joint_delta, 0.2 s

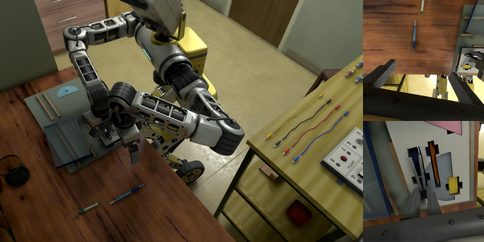R joints 93 -8 -97 86 -86 83 -9, 346 124 716, 0 0 -100, -98 -20 0, 14. L joints 156 74 -129 116 115 -106 39, 325 345 905, 0 0 -100, 0 -100 0, 110. Torso joints 192. Base. Camera 444 792 1586, -36 -53 -77, -88 47 9

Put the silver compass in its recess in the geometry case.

R496500496499497496500495
